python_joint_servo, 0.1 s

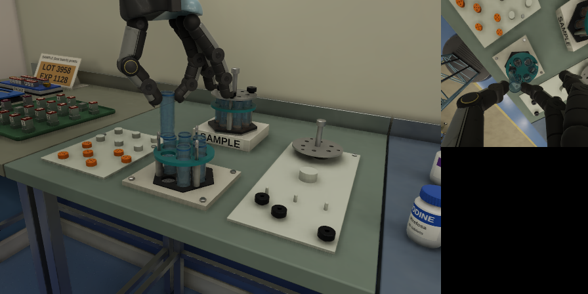R joints -13 89 -47 128 123 56 -77, 389 -266 172, 4 -5 -100, 66 -75 6, 19, tips 0 -21 175, 30 95 176, 0 21 177, -30 94 176. Torso joints 956. Camera -119 -462 295, 91 18 -37, 21 -98 4
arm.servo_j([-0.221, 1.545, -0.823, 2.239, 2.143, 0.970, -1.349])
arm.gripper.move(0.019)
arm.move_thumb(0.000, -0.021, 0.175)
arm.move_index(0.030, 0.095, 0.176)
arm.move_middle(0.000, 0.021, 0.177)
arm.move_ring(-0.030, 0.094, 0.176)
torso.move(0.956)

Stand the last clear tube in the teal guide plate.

arm.servo_j([-0.215, 1.582, -0.794, 2.207, 2.188, 0.960, -1.357])
arm.gripper.move(0.004)
arm.move_thumb(0.000, -0.011, 0.172)
arm.move_middle(0.000, 0.005, 0.171)
